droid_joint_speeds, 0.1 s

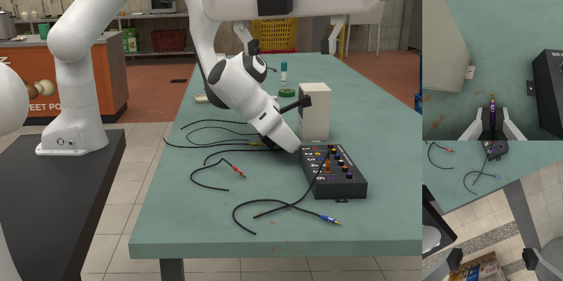R joints -64 -33 50 130 33 71 91, 527 -383 336, 11 9 -99, 87 -49 5, 80. L joints -12 46 40 110 -120 38 -62, 669 76 16, 71 1 -71, 2 -100 0, 7. Camera 405 -872 407, 4 93 -36, 100 -6 -4

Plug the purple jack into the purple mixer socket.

[0.00, -0.01, -0.01, 0.00, 0.00, 0.00, 0.00, 0.00, -0.03, -0.12, 0.03, 0.05, 0.11, -0.04, -0.06, 1.00]
